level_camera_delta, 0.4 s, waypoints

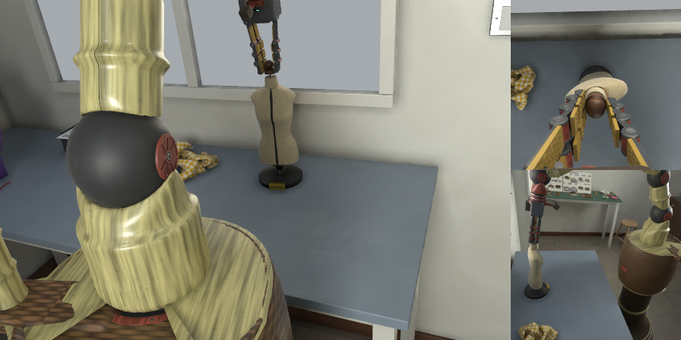R -2 344 1199, 5 99 13, 93 0 -38, 28. Base. Camera 692, -5 48 88, 99 11 0

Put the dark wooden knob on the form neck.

R500508500500500500480 B500500500
